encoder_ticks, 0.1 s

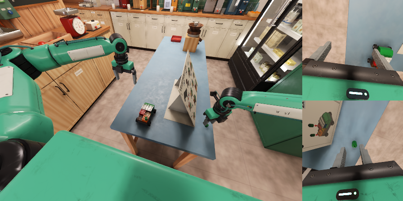R joints 102 46 -119 119 -93 69 -140, 490 -208 51, 0 0 -100, 52 -86 0, 36. L joints 98 58 -94 106 95 -92 45, 561 319 176, -1 1 -100, -5 -100 -1, 110. Torso joints 566. Base. Head 17 50. Camera 129 23 573, 61 19 -77, 30 -95 0
3210,2574,696,3401,995,2828,456,36,3165,2710,973,3259,3125,1006,2560,110,566,0,0,2048,2245,2614

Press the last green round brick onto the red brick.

3209,2573,697,3400,996,2828,456,36,3165,2710,973,3259,3125,1007,2560,110,566,0,0,2048,2244,2614
